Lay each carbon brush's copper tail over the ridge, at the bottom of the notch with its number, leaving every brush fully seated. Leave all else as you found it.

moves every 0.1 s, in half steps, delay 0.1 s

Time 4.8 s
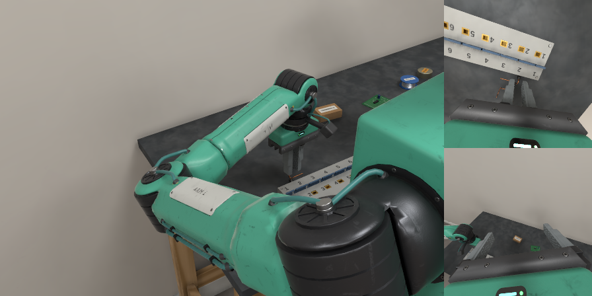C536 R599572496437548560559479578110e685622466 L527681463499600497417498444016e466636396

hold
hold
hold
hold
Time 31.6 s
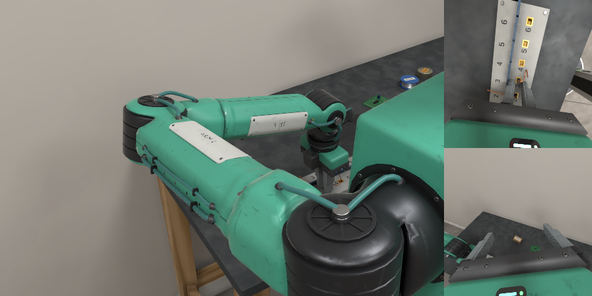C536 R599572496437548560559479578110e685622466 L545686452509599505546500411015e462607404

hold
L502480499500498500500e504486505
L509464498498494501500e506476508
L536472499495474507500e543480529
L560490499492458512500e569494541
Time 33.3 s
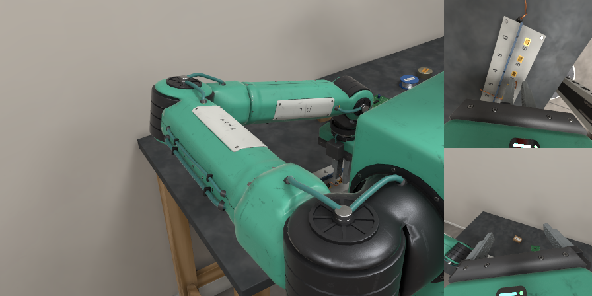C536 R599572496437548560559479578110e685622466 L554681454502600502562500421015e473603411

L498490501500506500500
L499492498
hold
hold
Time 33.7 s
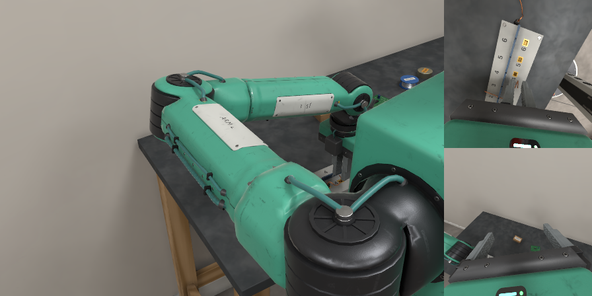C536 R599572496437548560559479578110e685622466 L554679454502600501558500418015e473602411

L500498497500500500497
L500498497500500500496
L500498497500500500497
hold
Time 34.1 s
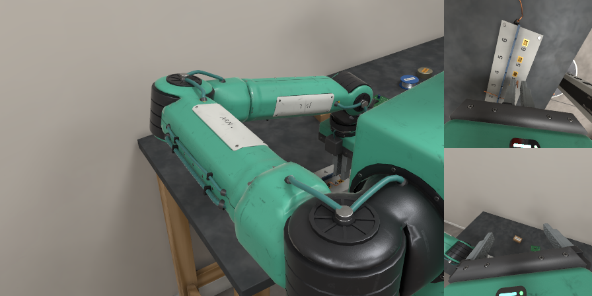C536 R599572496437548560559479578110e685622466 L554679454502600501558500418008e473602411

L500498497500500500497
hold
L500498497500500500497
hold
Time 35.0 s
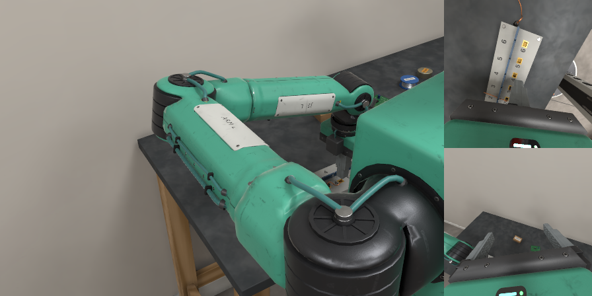C536 R599572496437548560559479578110e685622466 L555680455502600501558500419000e474602411

L510506502
L510506502
L508508504
L507510502
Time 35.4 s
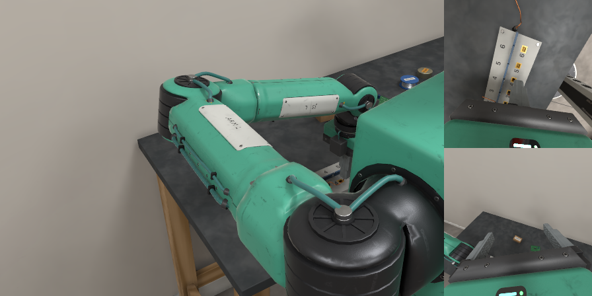C536 R599572496437548560559479578110e685622466 L557681456502600501559500419000e477604412

L506510500
L504510499
L503512500
L503512500501500502515
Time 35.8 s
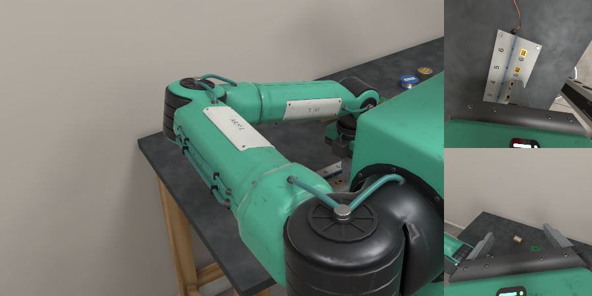C536 R599572496437548560559479578110e685622466 L559684457502600501559500419000e478605413

hold
hold
hold
hold
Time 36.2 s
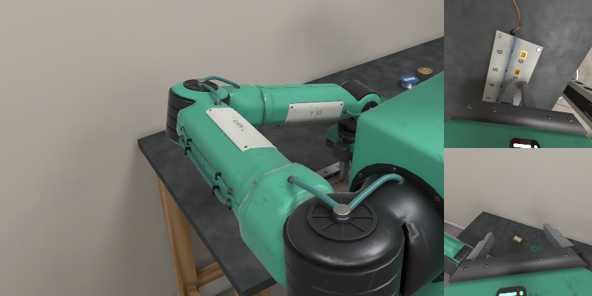C536 R599572496437548560559479578110e685622466 L559686457501600502559501419015e479606413

hold
L499484498
L495472497500502500500
L479476491499504498500
L467488486499506498500
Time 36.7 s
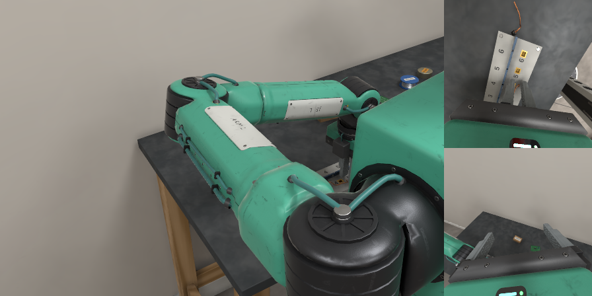C536 R599572496437548560559479578110e685622466 L559683457501600502558501419015e479604413

L471494488502506499500
L486496493
L496498495
hold
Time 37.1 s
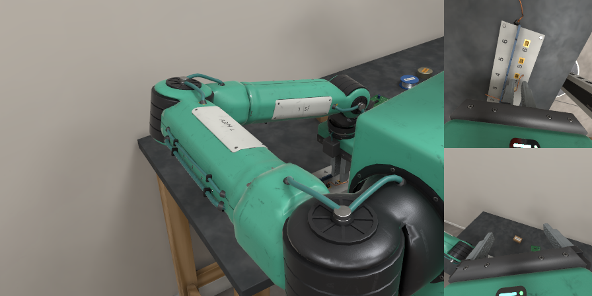C536 R599571496437548560559479578110e685622466 L554681455503600502555500417015e473603411

hold
hold
hold
L503510497498514501500
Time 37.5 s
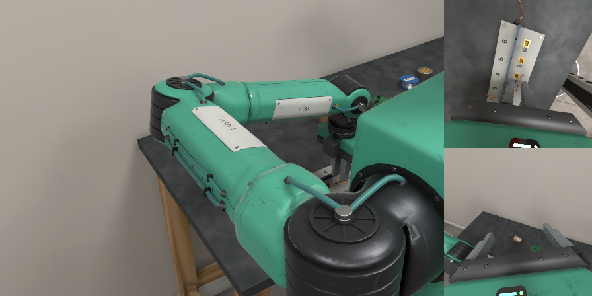C536 R599572496437548560559479578110e685622466 L554681455502600502555500417015e473603411

L509520498498526501500
L509522498498518501500
L503516497500506500500
L500510497
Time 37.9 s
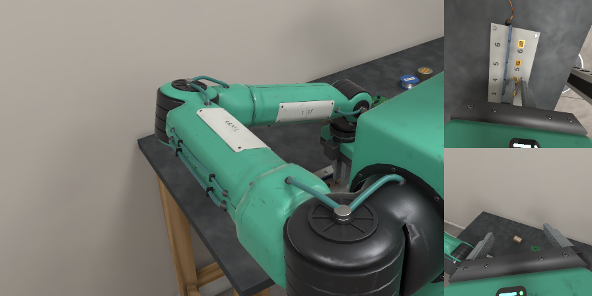C536 R599572496437548560559479578110e685622466 L555685455502600500545499411015e475605412

L499504496
hold
hold
L500500497500500500497
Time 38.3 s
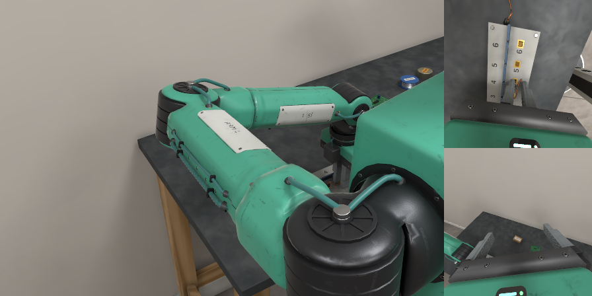C536 R599572496437548560559479578110e685622466 L555686455502600501545500410015e475606412

L500500497500500500496
hold
L499500496500500500497
hold
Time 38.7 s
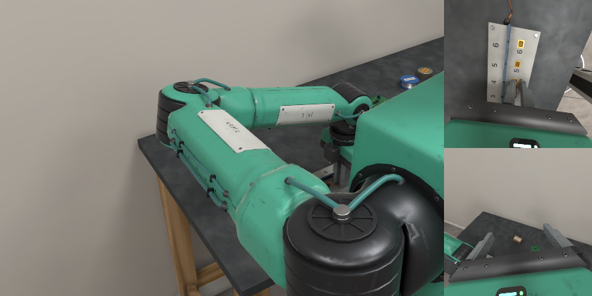C536 R599572496437548560559479578110e685622466 L555686455502600501545500410007e476606412

L499500496500500500497
hold
L500500497
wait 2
L498494504503480495496
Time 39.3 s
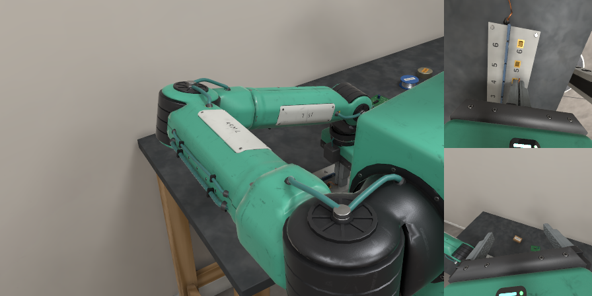C536 R599572496437548560559479578110e685622466 L555686455502600501544500410001e476606412

L499488511505462490500
L496484514508454491500
L496484514508454491500
L493488514509454492500
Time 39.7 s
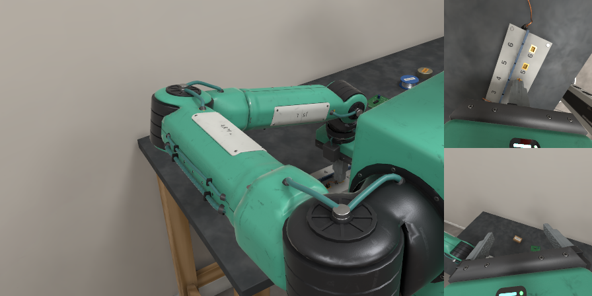C536 R599572496437548560559479578110e685622466 L554684458506600506567500426000e473606410

L492492512509454492500
L490494513507454496500
L489496512504454499500
L486498512502454499500
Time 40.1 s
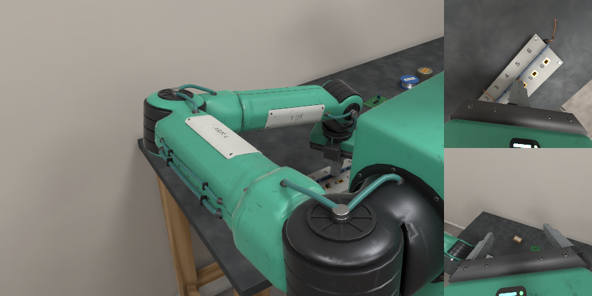C536 R599571496437548560559479578110e685622466 L553683461507599514588501453000e470607409

L484498509500452500500
L481498506501452502500
L481498503501454502500e501496502
L480498501500454500500
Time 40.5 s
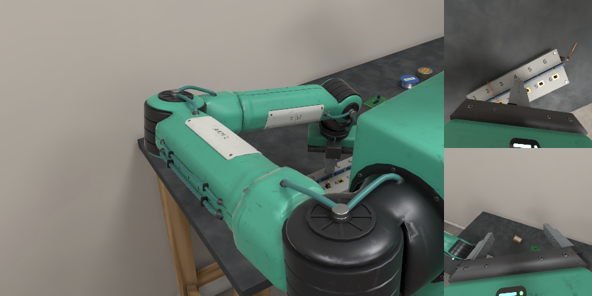C536 R599572496437548560559479578110e685622466 L549683464501599516599501487000e470608409

L480498498500452500500
L479498497501452502500
L479498494501454502500
L481498493500456500500
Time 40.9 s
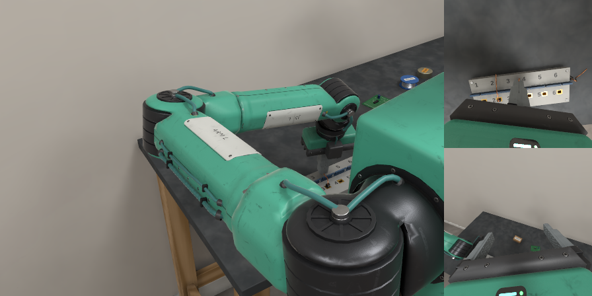C536 R599572496437548560559479578110e685622466 L545683464495599516597502522000e470608408

L484498493500460500500
L489498493501474502500
L495498497501488502500
L497498497500496500500
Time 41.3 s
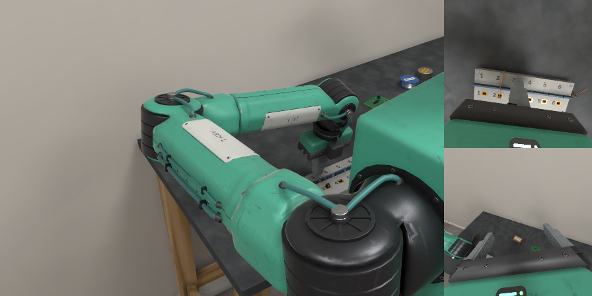C536 R599572496437548560559479578110e685622466 L542683463491599515589502545000e469609408

hold
hold
hold
hold
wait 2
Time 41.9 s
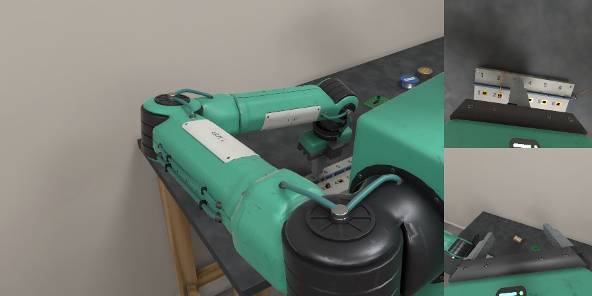C536 R599572496437548560559479578110e685622466 L542683463491599514589502546000e469609408

hold
hold
hold
hold
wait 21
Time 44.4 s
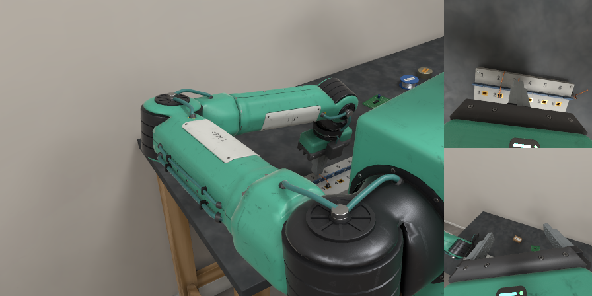C536 R599572496437548560559479578110e685622466 L542683463491599514589502546000e469609408

hold
hold
hold
hold
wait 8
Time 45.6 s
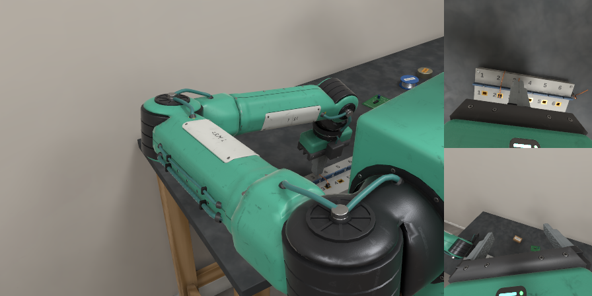C536 R599572496437548560559479578110e685622466 L542683463491599514589502546000e469609408

hold
L500502497497498497500
L500504497495498494500
L499506496492500494500
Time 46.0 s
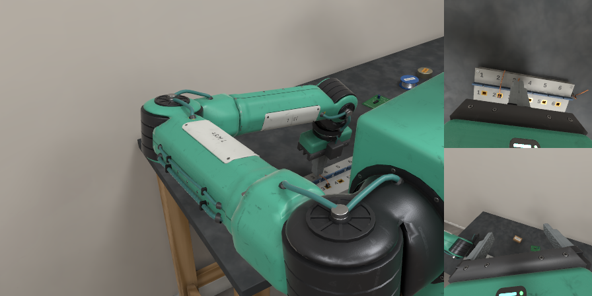C536 R599572496437548560559479578110e685622466 L542683463492599513588501547000e469609408

L499504496493500495500
L500504497493500495500
L500504497492500496500
L500506497
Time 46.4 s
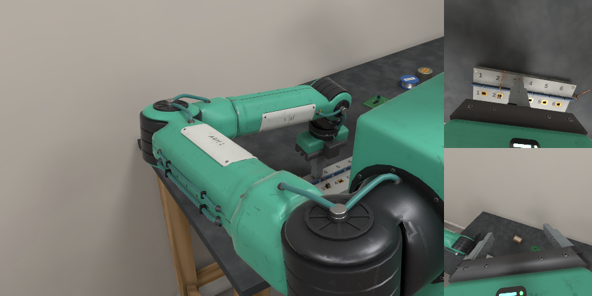C536 R599572496437548560559479578110e685622466 L542685463496600507588500547000e468611407

L500504497
L500504497
L499504496500500500515
hold
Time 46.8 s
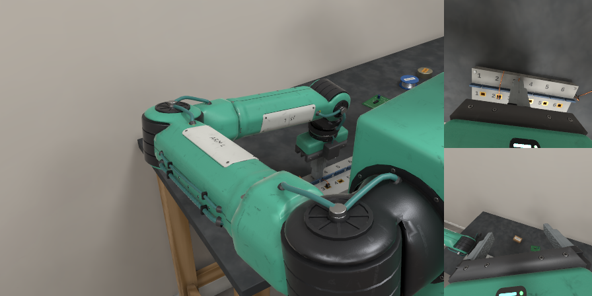C536 R599572496437548560559479578110e685622466 L542686463496600506588501547000e469612407

L499500498
hold
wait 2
L502496496
L502492493
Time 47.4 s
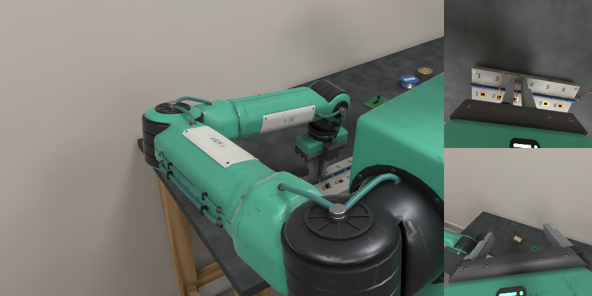C536 R599572496437548560559479578110e685622466 L542686462496600505588501547015e469613407

L502482493
L500476494
L499482496
hold
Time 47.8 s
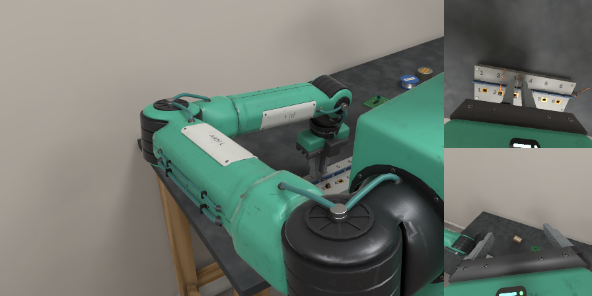C536 R599572496437548560559479578110e685622466 L542683462496600505588501547015e469611407

L500498497
hold
L503498495503500500500
L512492487516500507500
L520488478531500515500
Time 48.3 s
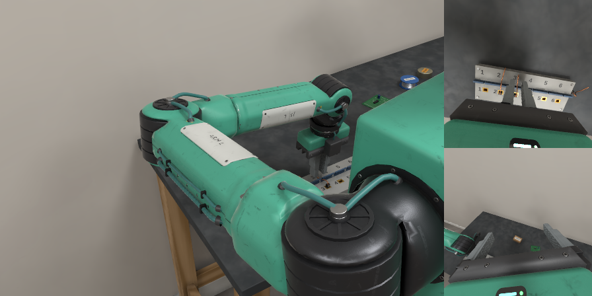C536 R599572496437548560559479578110e685622466 L543683461496600506588501547015e468611407

L529490470542502522500
L531496468542500522500
L523506478527500514500
L508512491
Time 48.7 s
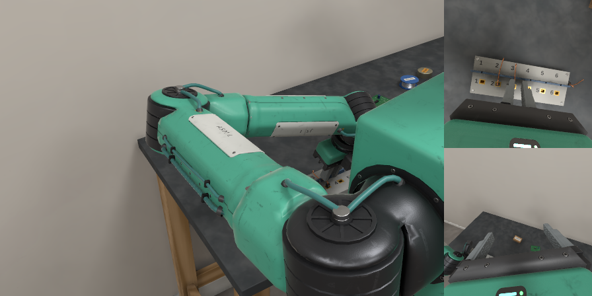C536 R599571496437548560559479578110e685622466 L548681456483593533589500546015e472607410

L500512497503500500500
L497506497
L497502497
L500500497
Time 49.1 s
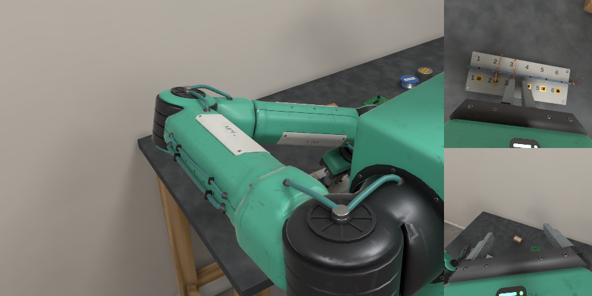C536 R599572496437548560559479578110e685622466 L549684456481591537589500546015e474608411

L499494498
L498490501
L495490507e503486503
L493494511e501492502
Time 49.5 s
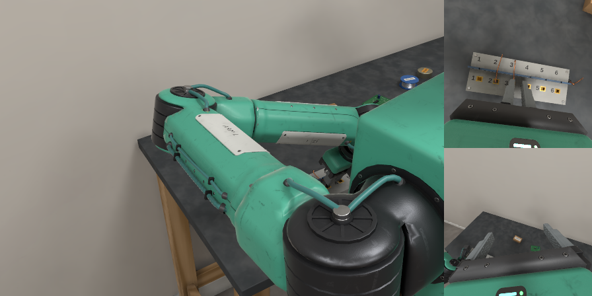C536 R599572496437548560559479578110e685622466 L549683456481591537589500546015e474607411

L494500508e500498500
L495504504e499506498
L497504500e503506500
L499504498
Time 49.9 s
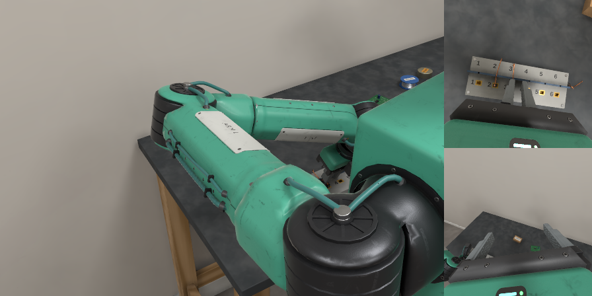C536 R599572496437548560559479578110e685622466 L548683458481591537589500546015e474606411

hold
hold
hold
L503484497499498498497
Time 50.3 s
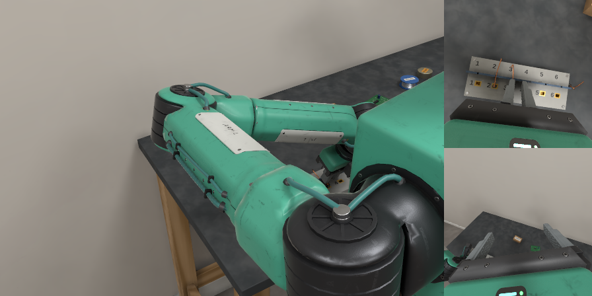C536 R599572496437548560559479578110e685622466 L548684458481591537589500546015e474607411

L508472501499492496500
L523480509495474488500
L537494516492458478500
L545500519492450475500
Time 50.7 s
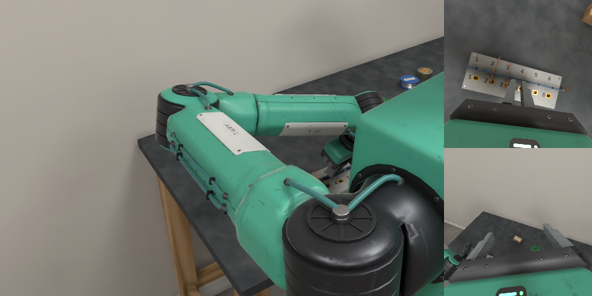C536 R599571496437548560559479578110e685622466 L552680460482593532581496558012e475607411

L548500519494448474500
L548500519496448474500
L547500521498448473500
L546500524501450473500
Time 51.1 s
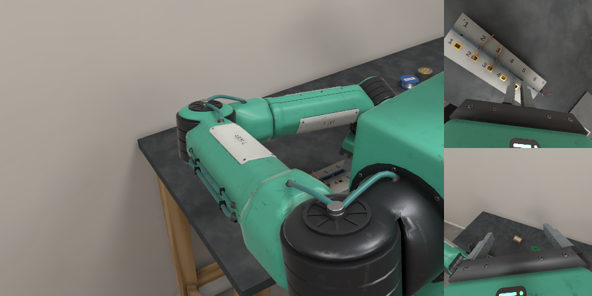C536 R599572496437548560559479578110e685622466 L562680465490597523552486584012e483616413

L548500525505450475500e532528504
L548498525508448475500
L548498525511448475500
L545498525512450477500
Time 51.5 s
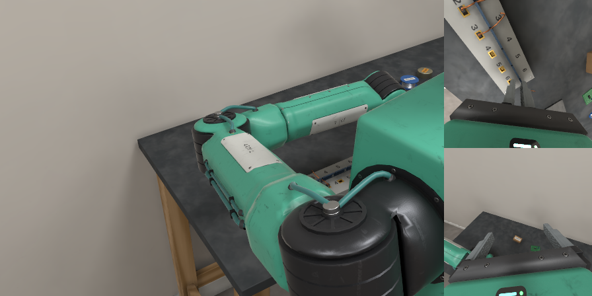C536 R599572496437548560559479578110e685622466 L572681471500597524512476596012e489623414

L541498523512454480500
L526498515508470485500
L511498504
L499498498502498499500
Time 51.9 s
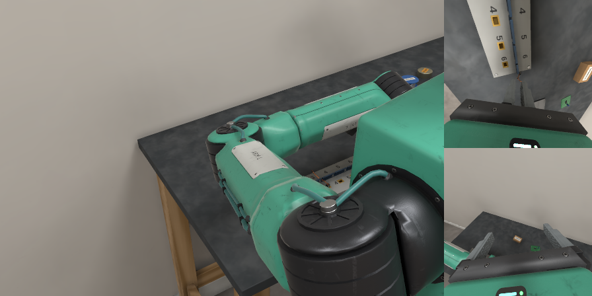C536 R599572496437548560559479578110e685622466 L580681475504595531482470594012e495628413

hold
hold
L500498497
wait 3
L497510500503498500500
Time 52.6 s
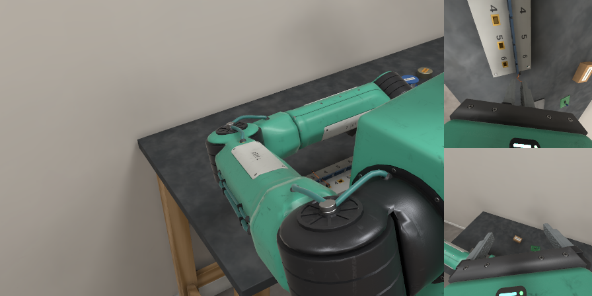C536 R599572496437548560559479578110e685622466 L579681475504595531482470594012e495629413

L495522504
L495524504
L497516503
L497512500501500502500
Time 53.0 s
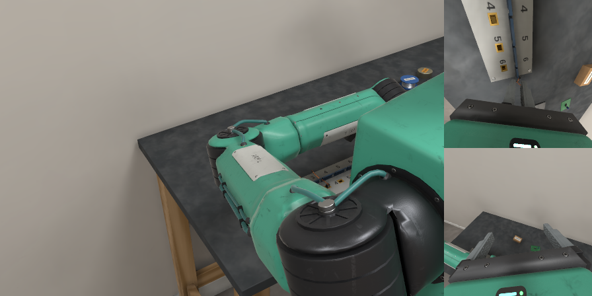C536 R599572496437548560559479578110e685622466 L579685477504595532481469593012e495630413

L499508498
hold
hold
L499498498502500499497
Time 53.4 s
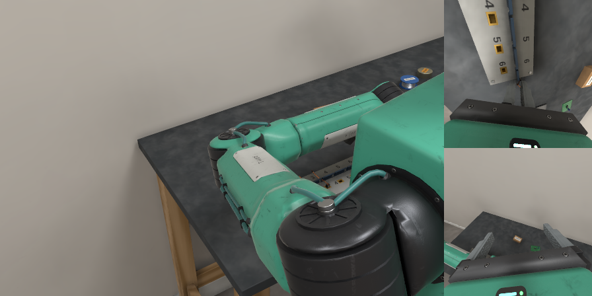C536 R599572496437548560559479578110e685622466 L579687477503594533481469593012e496631412

hold
L500498497500500500497
hold
hold
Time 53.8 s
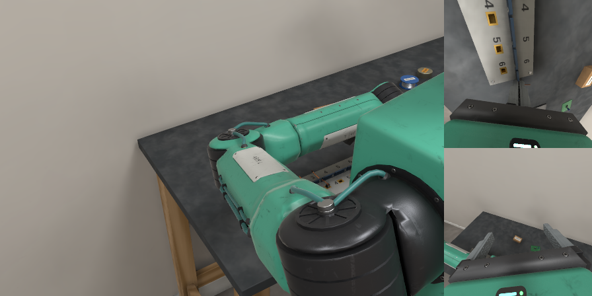C536 R599572496437548560559479578110e685622466 L579687477504594533481468593001e496631412

hold
hold
L499490498
L500482497
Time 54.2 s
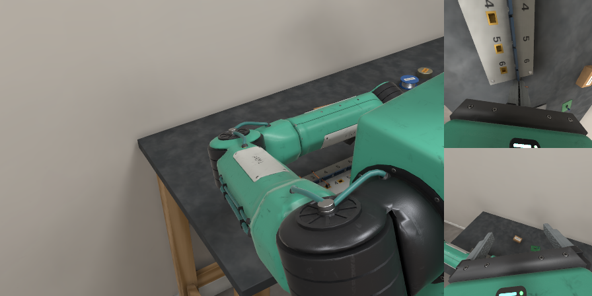C536 R599572496437548560559479578110e685622466 L579687477504594533481468593001e496631412

L503472497
L505464496499500498500
L501462489496506495500
L494468484494514492500
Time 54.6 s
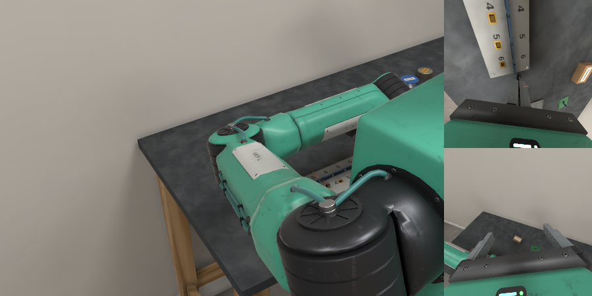C536 R599572496437548560559479578110e685622466 L579681477505595532481469593001e496629413

L481482477487524488500
L473490471480532483500
L467496468478536480500
L469496466479538478500
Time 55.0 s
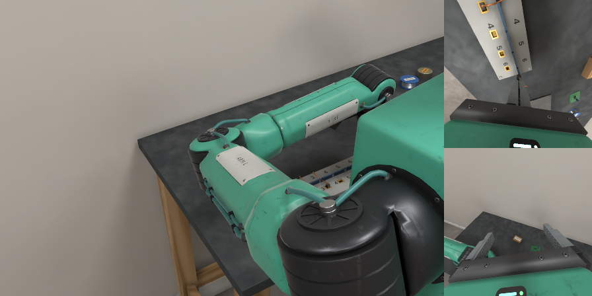C536 R599572496436548560559479578110e685622466 L575677472519596519497481598001e488629411

L467496465479538478500
L467496465479538481500
L469498466479536481500
L473500471482532481500
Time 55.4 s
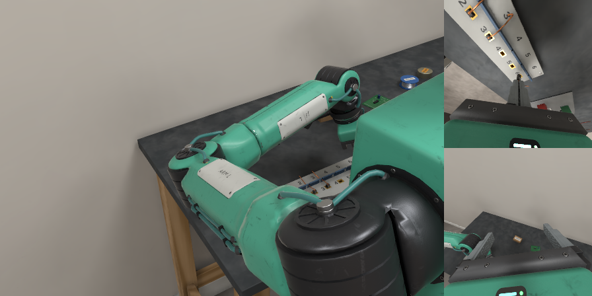C536 R599572496436548560559479578110e685622466 L568677465536593496524495597001e479633406

L482508481489520491500
L492512491
L500510494
L500504497
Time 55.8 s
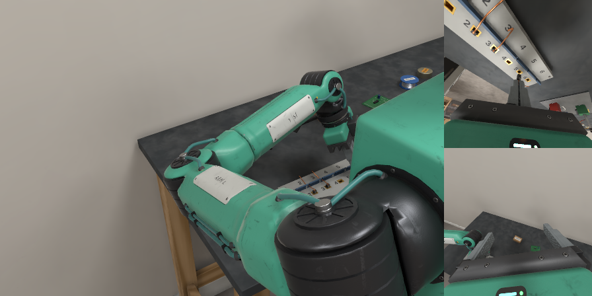C536 R599572496437548560559479578110e685622466 L565679462541590485535500594001e477636404

hold
hold
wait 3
L500502497500510500500
L499504496500520500500
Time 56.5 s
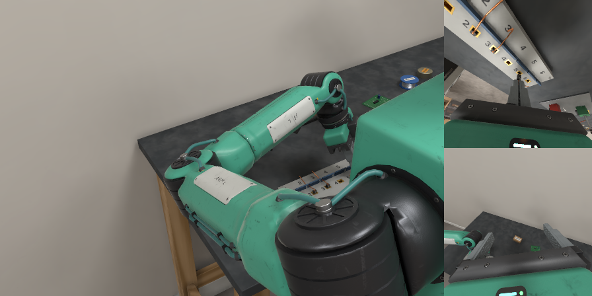C536 R599572496437548560559479578110e685622466 L565679462541590485535500594001e477636404

L500504497498524501500
L500504497498522501500
L502502496500514500500
L499502496
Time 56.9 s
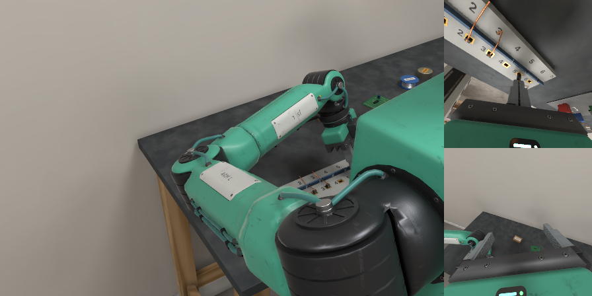C536 R599572496437548560559479578110e685622466 L565680462537590478549501587001e481635406

L497502497
L497504497501500502500
hold
L500502497
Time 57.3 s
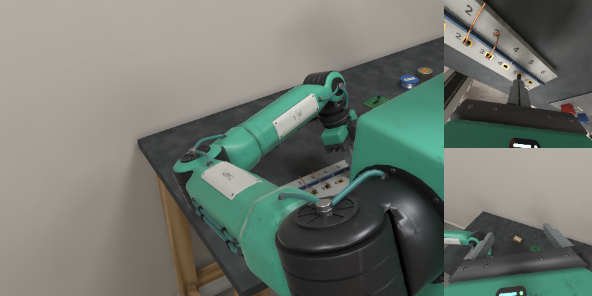C536 R599572496437548560559479578110e685622466 L565681461537590477551501586001e481635406

hold
hold
hold
hold
hold
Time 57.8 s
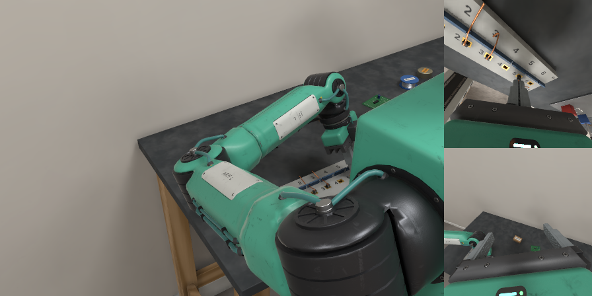C536 R599572496437548560559479578110e685622466 L565682461536590477551501586001e481635406

hold
hold
hold
hold
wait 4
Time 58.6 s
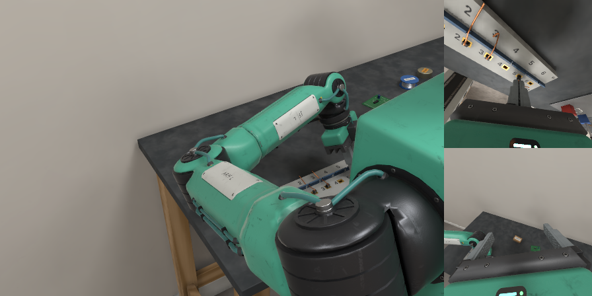C536 R599572496437548560559479578110e685622466 L565682461536590477551501586001e481635406

hold
hold
hold
hold
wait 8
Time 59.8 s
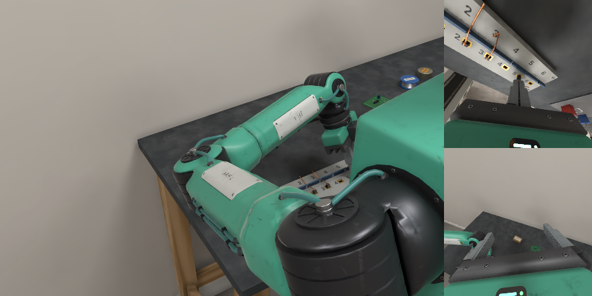C536 R599572496437548560559479578110e685622466 L565682461536590477551501586001e481635406

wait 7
L500500497
L500502497
L500504497
L500504497500500500512
